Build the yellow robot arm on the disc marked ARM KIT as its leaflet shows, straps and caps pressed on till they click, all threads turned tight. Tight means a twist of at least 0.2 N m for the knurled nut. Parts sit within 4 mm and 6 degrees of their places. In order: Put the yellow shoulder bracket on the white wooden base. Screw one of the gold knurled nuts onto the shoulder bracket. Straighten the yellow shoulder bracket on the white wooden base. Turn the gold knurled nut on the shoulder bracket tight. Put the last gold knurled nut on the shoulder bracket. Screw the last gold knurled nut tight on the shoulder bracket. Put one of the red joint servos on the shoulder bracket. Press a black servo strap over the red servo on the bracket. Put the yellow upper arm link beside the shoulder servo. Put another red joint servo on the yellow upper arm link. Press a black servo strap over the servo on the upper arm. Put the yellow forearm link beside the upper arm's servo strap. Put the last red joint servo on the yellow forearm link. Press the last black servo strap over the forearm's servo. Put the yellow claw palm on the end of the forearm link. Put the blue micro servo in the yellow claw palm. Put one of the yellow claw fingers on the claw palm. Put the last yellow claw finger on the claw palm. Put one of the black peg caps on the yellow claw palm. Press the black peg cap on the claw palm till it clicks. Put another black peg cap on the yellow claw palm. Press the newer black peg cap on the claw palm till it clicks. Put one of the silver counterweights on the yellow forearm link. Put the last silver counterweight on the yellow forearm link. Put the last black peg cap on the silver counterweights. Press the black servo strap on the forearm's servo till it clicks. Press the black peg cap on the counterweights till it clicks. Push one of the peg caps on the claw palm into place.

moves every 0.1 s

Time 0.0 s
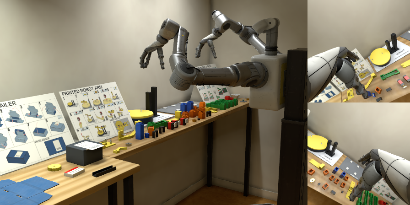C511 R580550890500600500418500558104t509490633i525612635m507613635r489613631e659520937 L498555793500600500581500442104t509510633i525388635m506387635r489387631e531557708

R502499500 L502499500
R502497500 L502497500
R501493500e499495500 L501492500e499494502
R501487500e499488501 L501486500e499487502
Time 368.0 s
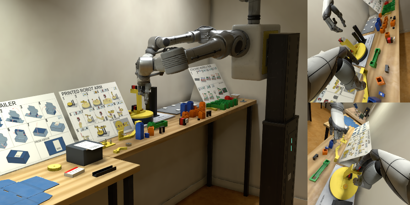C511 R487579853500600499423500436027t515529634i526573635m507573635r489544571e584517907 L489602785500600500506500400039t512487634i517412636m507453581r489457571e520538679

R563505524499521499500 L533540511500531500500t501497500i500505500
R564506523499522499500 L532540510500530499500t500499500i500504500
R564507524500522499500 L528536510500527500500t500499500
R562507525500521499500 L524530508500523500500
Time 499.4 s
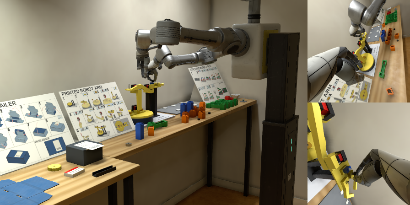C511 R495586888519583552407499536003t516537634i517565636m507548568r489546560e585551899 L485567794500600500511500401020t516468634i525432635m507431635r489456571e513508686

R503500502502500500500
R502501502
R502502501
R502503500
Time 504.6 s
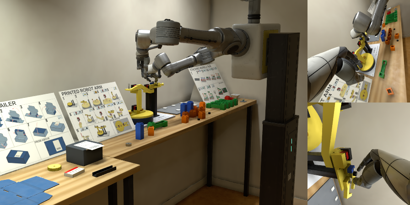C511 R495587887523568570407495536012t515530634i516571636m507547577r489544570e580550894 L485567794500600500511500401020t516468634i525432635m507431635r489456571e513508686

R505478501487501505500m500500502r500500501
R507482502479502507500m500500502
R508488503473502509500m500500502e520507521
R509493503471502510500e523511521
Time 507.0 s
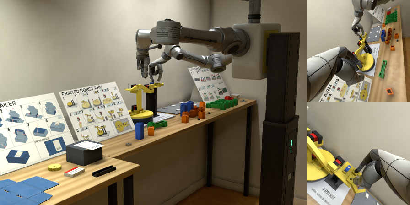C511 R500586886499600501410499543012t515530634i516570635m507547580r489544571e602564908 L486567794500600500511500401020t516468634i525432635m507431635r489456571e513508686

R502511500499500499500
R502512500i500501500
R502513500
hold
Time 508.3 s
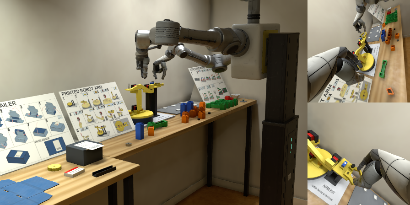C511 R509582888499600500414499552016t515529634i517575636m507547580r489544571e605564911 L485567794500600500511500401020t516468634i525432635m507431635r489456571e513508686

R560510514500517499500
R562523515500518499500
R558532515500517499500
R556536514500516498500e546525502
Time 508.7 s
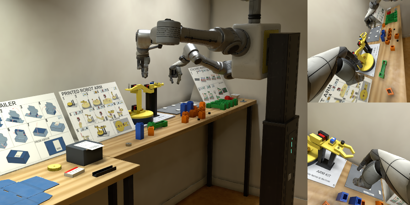C511 R534593894499600500430499572015t515529634i517573635m507547580r489544571e624575914 L485567794500600500511500401020t516468634i525432635m507431635r489456571e513508685

R556536514500516498500e548522500
R557536514500516499500e550521498
R558536514500517499500e552520495
R557536514500517499500e552517492
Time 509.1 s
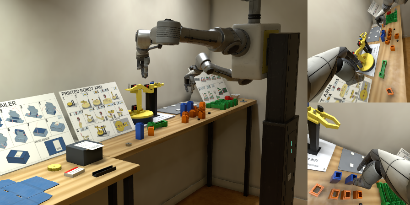C511 R558608900499600500450500586015t515529634i517573635m507547580r489544571e646584913 L485567794500600500511500401020t516468634i525432635m507431635r489456571e513508685

R556536514500516499500e553514491
R555536513500516499500e552511490
R552535512500515499500
R544532511501513499500
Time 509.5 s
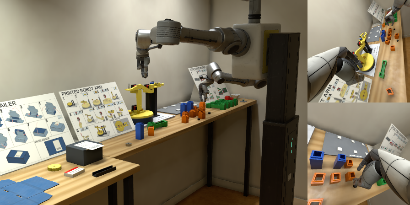C511 R581624906499600499470500595015t515529634i517573635m507547580r489544571e670589908 L485567794500600500511500401020t516468634i525432635m507431635r489456571e513508686

R535529509501510499500
R523525505500507499500
R514521503500504500500
R508517502e507500497
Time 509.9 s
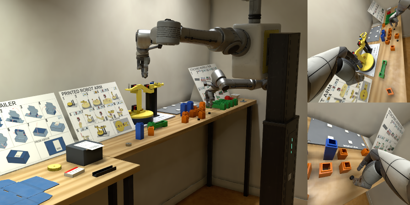C511 R589634908500600499479500598015t515529634i517573635m507547580r489544571e681591904 L485567794500600500511500401020t516468634i525432635m507431635r489456571e513509686

R504512501
R502508500
R501505499
R501502499
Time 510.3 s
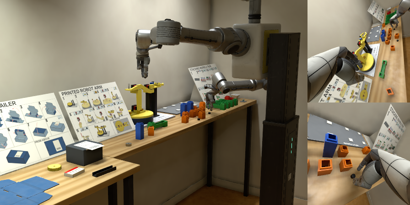C511 R590637908500600500479500598015t515529634i517573635m507547580r489544571e682591903 L485567794500600500511500401020t516468634i525432635m507431635r489456571e513509686

R501501500
hold
R501500500
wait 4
R500500500
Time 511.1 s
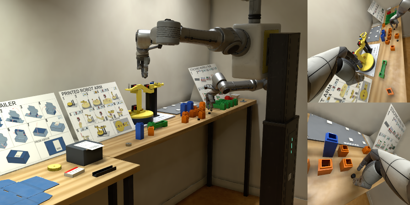C511 R590638908500600500479500598015t515529634i517573635m507547580r489544571e682591903 L485567794500600500511500401020t516468634i525432635m507431635r489456571e513509686

hold
R500499499
hold
hold
hold
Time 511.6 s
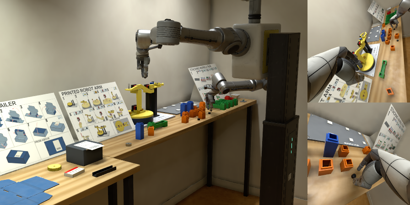C511 R589638908500600500479500598015t515529634i517573635m507547580r489544571e682591903 L485567794500600500511500401020t516468634i525432635m507431635r489456571e513509686

R501505500500501499500
R501511500
R500511500
R500508500
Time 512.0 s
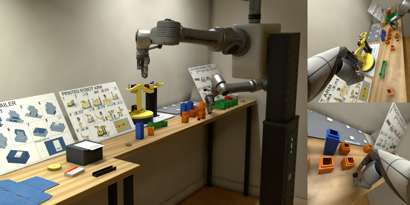C511 R589641908501600500480501598015t515529634i517573635m507547580r489544571e681593902 L485567794500600500511500401020t516468634i525432635m507431635r489456571e513509686

R501506500
R501504499t500501500i499499500
R501502499t501504500i500496500
R501501500i500496500
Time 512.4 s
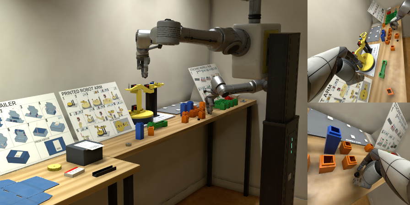C511 R589643908501600500480500598013t515530634i516572635m507547580r489544571e681593901 L485567794500600500511500401020t516468634i525432635m507431635r489456571e513508686

Rt500504500i500495500
Rt500503500i500495500
R502501500500500500500t500503500i500494500
Rt501503501i501494500
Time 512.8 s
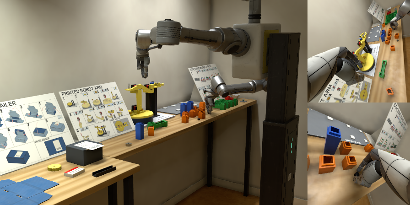C511 R589643908500600500480500598007t516534634i516568636m507547580r489544571e681593901 L485567794500600500511500401020t516468634i525432635m507431635r489456571e513509686

R502501499500500500500t501503500i501493499
Rt501504500i501492499
Ri501495499
Rt501510497i502490497m500500498r500500498
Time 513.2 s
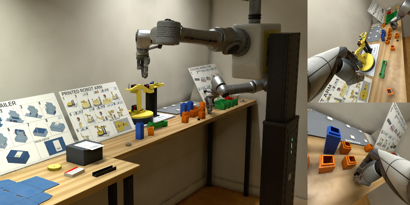C511 R589643908500600501480500598004t516536635i517565636m507547580r489544571e681593901 L485567794500600500511500401020t516468634i525432635m507431635r489456571e513509686

R501500499t502517494i503484494m500500496r500500497
R501493500t502518493i503482493r500500497e498497504
R500483500t502518494i503481493m500500497r500500497e497495507
R498471499500499500500t502518494m500500497r500500497e494494509
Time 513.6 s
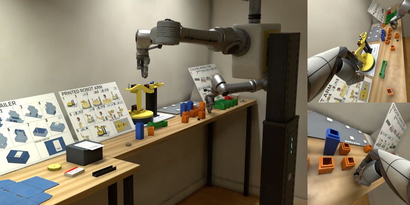C511 R589640908500600500480500598002t516537634i518563636m507547576r489544567e681592902 L485567794500600500511500401020t516468634i525432635m507431635r489456571e513509686

R494463498500497500500t502518494i502482493m500500497r500500497e489494511
R480459494500491500500t502518494m500500497r500501497e476493514
R465459489500485500500t502518494m500500497r500501497e463492517
R455463486500481499500t502518494m500500497r500501497e455490517
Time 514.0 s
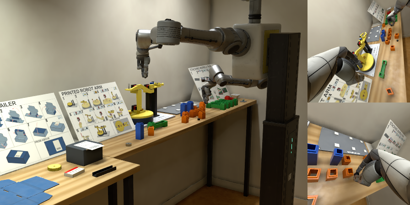C511 R580623905500600501467499595002t516537634i517563636m507547572r489545563e672589908 L486567794500600500511500401020t516468634i525432635m507431635r489456571e513509686

R451466485500480500500t502518494m500500497e452489515
R450466485499479500500t502518494m500501497r500501498e453486514
R451466485499479500500t502518494e453484513
R450466485499479501500t502518494m500501499r500501499e454481512
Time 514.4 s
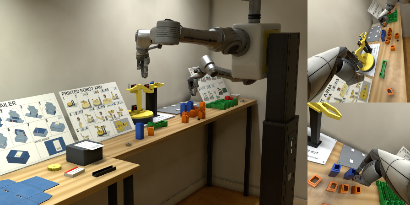C511 R559609899501600501440500580002t516537634i517563636m507548568r489546561e651583914 L485567794500600500511500401020t516468634i525432635m507431635r489456571e513508686

R450467485500478501500t502518494
R450466485500478501500t502518494
R450466485499479501500t502518494
R450466485499479501500t502518494
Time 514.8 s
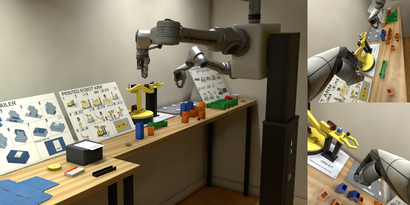C511 R536595892501600501418500557003t516537634i517563636m507549568r489546560e631574917 L485567794500600500511500401020t516468634i525432635m507431635r489456571e513508686

R451467486499479502500t502518494
R452472486499479502500t502518494
R454478487499480501500t502518494
R460486488499483501500t502518494
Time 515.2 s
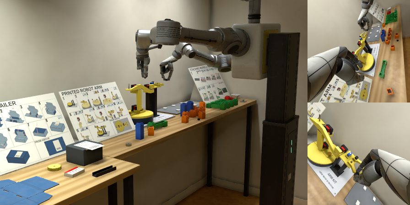C511 R515583886501600501404501529003t516537634i517563636m507549568r489546560e613563917 L485567794500600500511500401020t516468634i525432635m507431635r489456571e513508686

R467493490499486502500t502518494
R477499494499489502500t502518494
R486504496499493502500t502518494
R494508499500497502500t502518494
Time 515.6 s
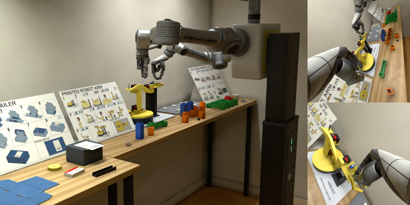C511 R503582883500600501401500512003t516537634i517563636m507549568r489546560e606559914 L485567794500600500511500401020t516468634i525432635m507431635r489456571e513508686

R499509500500499501500t502518494e500502499
R501507500t502518494
R501504501t502518494
Rt502518494
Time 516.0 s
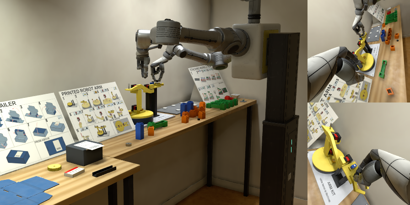C511 R503586883500600501401500511003t516537634i517563636m507549568r489546560e606560914 L485567794500600500511500401020t516468634i525432635m507431635r489456571e513508685

R502501500t502518494
R502500500t502518494
Rt502518494
Rt502518494
Rt502518494
Rt502518494
Rt502518494
Rt502518494
Rt502518494
Rt502518494
Rt502518494
R502499500t502518494
Rt502518494
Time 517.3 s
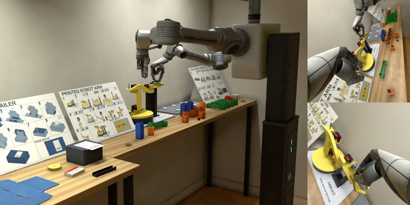C511 R503586883500600501401500511003t516537634i517563636m507549568r489546560e607561914 L485567794500600500511500401020t516468634i525432635m507431635r489456571e513508685

R502499501499500501500t502518494
R502499502499500502500t502518494
R503501502499500502500t502518494
R502502501t502518494
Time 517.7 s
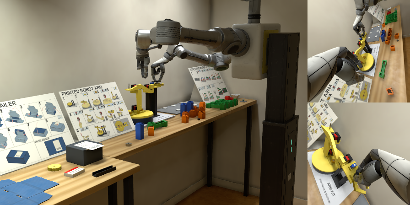C511 R503587883498600500401498511003t516537634i517563636m507549568r489546560e608561914 L485567794500600500511500401020t516468634i525432635m507431635r489456571e513508685

R502503500t502518494
R502503500t502518494
R501504500t502518494
R501504500t502518494i503483494
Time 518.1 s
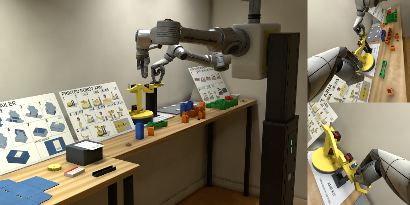C511 R503588883498600499401498511002t516537634i517563636m507549568r489546560e608562914 L485567794500600500511500401020t516468634i525432635m507431635r489456571e513508685

R502502500t502518494
hold
Rt502518494
Rt502518494
hold
Rt501509497i501491497
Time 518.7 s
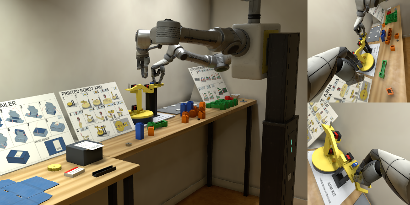C511 R503589883498600499401498511002t516538634i517564636m507549568r489546560e609563914 L485567794500600500511500401020t516468634i525432635m507431635r489456571e513508685

Rt500499500i500499500
Ri500501500
hold
Rt500499500i500501500
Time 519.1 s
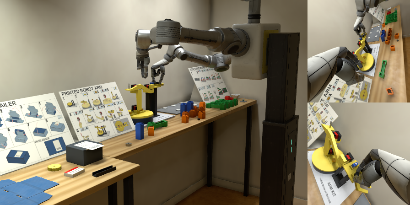C511 R503589883498600499401498511005t516536634i517566636m507549568r489546560e609563914 L485567794500600500511500401020t516468634i525432635m507431635r489456571e513508685

hold
Rt499495500i499505500m500500501r500500501
Rt499495500i499506499m500501504r500498505
R501499500i499504499m500498507r500499506
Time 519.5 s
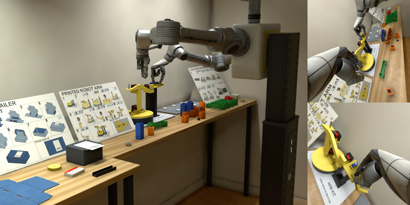C511 R503589883498600499401498511011t515532634i516570636m507549569r489545562e609563914 L485567794500600500511500401020t516468634i525432635m507431635r489456571e513508686

Rt500499500m500499504r500499506
Rm500497505r500499506
R502497500i500499500m499498504
R502494500
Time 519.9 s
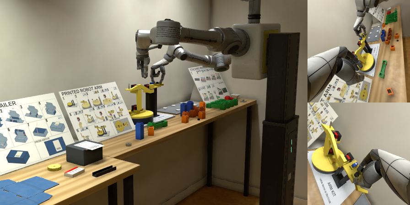C511 R503588883498600499401498511012t515530634i516571635m507545577r489544570e609563914 L485567794500600500511500401020t516468634i525432635m507431635r489456571e513508685

R501492501m500500502r500500501
R504491500m500501502
R508491500
R512493500
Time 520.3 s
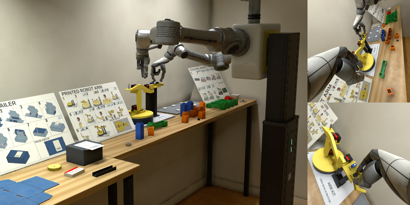C511 R504585883498600500401498511012t515530634i516571635m507546579r489544571e609562915 L485567794500600500511500401020t516468634i525432635m507431635r489456571e513508685

R513497499m500501501
R511501499500500501500
R506504499m500501501
R503506500
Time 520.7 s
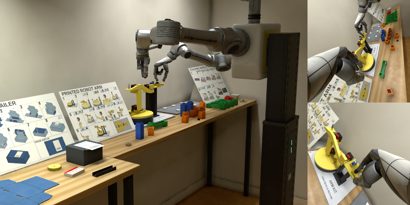C511 R508585882496600500401497511012t515530634i516571635m507546580r489544571e612563916 L485567794500600500511500401020t516468634i525432635m507431635r489456571e513508685

R501506500
R501507501
R502509501
R502510502
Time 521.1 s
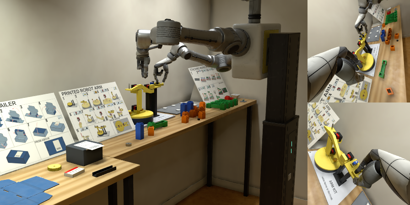C511 R508586882495600500401495511011t515530634i517569635m507547580r489544571e612564915 L486567794500600500511500401020t516468634i525432635m507431635r489456571e513508686

R502511502
Ri499503501
Ri499504502
hold
Ri499505502
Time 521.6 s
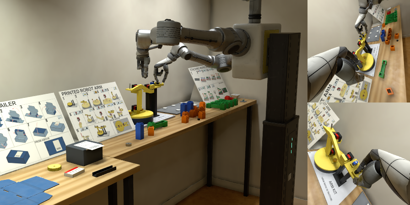C511 R507586882494600500401494511010t515530634i517567635m507547580r489544571e613564915 L486567794500600500511500401020t516468634i525432635m507431635r489456571e513509686

Ri499506502
R502506502i499507502
R502498502
R508491506500501497500t500497500i499511502
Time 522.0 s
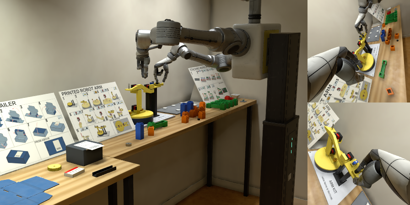C511 R508586883496600499401496511013t515530634i516573636m507547580r489544571e612564916 L485567794500600500511500401020t516468634i525432635m507431635r489456571e513509686

R519484515t499494500i499513501
R532487524501501499500t499493500i500506499
R543500533502502500500i500500499
R549512539503502499500i501497499e552501520
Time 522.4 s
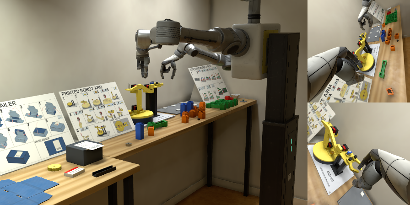C511 R522584894497600502401497514024t514523634i516580636m507547580r489544571e624562922 L486567794500600500511500401020t516468634i525432635m507431635r489456571e513508686

R550517540503502499500i500498499e556499518
R549518540502502499500
R549517540502502499500
R550517540502502498500
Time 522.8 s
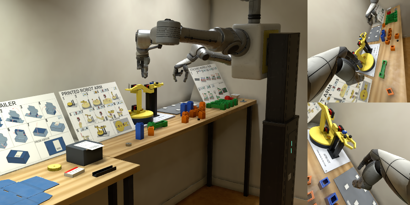C511 R543591912498600506401497516023t514523634i516578635m507547580r489544571e650561928 L485567794500600500511500401020t516468634i525432635m507431635r489456571e513508685

R549517540502502498500
R549517540503502499500
R549517540503503499500
R549517540502503499500
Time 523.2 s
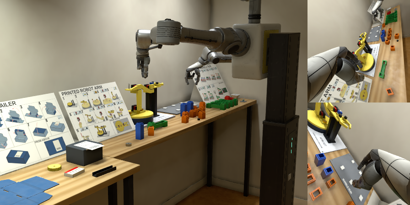C511 R565599929500600509402498520023t514523634i516578635m507547580r489544571e675556929 L486567794500600500511500401020t516468634i525432635m507431635r489456571e513508685

R549518539502502499500
R549518539503502499500
R549517539503502499500
R549517539503502499500
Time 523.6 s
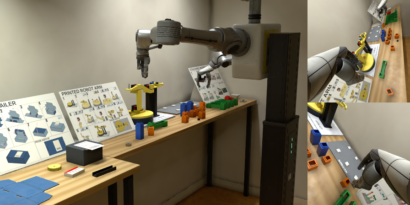C511 R586607947501599513403498522023t514523634i516578635m507547580r489544571e695547926 L486567795500600500511500401020t516468634i525432635m507431635r489456571e513508686

R549517539503502499500
R549517539503503499500
R549517539502503499500
R549517539503502498500
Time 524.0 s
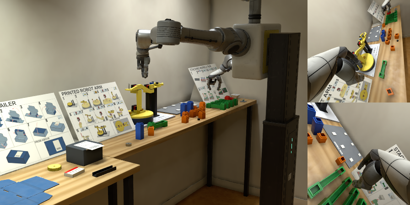C511 R607614964503599516403499526023t514523634i516578635m507547580r489544571e707537922 L486567795500600500511500401020t516468634i525432635m507431635r489456571e513509686

R548517539503502498500
R548517539503502499500
R549516539503502499500
R548516537503503499500
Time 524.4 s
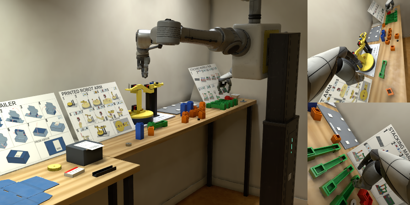C511 R628622982505598520404499528023t514523634i516578635m507547580r489544571e711529921 L486567795500600500511500401020t516468634i525432635m507431635r489456571e513509686

R545515536503503499500
R540515532502502498500
R533515527502501498500
R523516519502501499500
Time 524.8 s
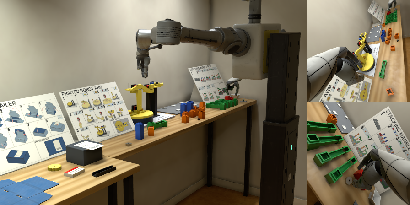C511 R644629995507597523405500531023t514523634i516578635m507547580r489544571e708526923 L486567795500600500511500401020t516468634i525432635m507431635r489456571e513509686

R514517510
R507515503
R502512500e495511502
R501508500e495507502
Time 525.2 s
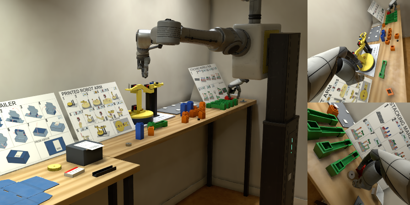C511 R647636997507597523405500531023t514523634i516578635m507547580r489544571e707530924 L486567795500600500511500401020t516468634i525432635m507431635r489456571e513509686

R500505499
R500503499
R500502499
hold
